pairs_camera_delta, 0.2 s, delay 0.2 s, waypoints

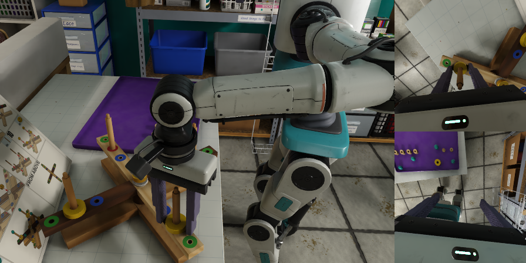R 155 -456 1048, -3 82 57, 30 -54 79, 128. L -40 168 596, -3 82 57, -91 -26 33, 51. Base. Camera 568, 3 -82 -57

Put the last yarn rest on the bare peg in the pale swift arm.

R: position x=+0 y=+0 z=+0 | L: position x=+0 y=-13 z=-9 rotation rx=-0.1 ry=-0.1 rz=+0.3 | base forward=+0 left=+0 turn_left=+0.0
